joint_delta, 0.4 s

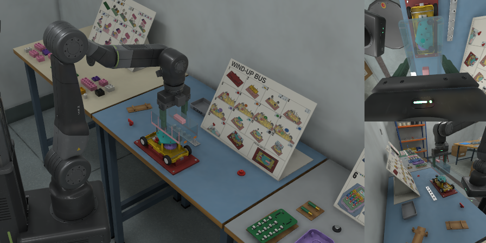R joints -24 14 92 0 75 88, 438 100 980, 0 1 -100, 90 44 0, 79. Torso joints 337. Base. Camera 130 -1336 1980, 19 80 -57, 97 -23 0

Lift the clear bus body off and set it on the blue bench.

R653545446496509348490 B500500500
